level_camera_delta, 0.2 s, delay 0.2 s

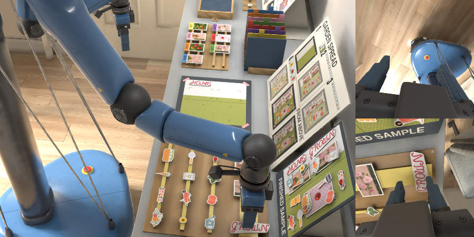R 170 906 657, 0 100 1, -7 1 -100, 43. L -205 915 1457, 0 100 0, 23 0 -97, 94. Base. Camera 953, 0 67 74, 100 0 0

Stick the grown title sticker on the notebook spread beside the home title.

R503504485499500500500 L500500500 B500500500
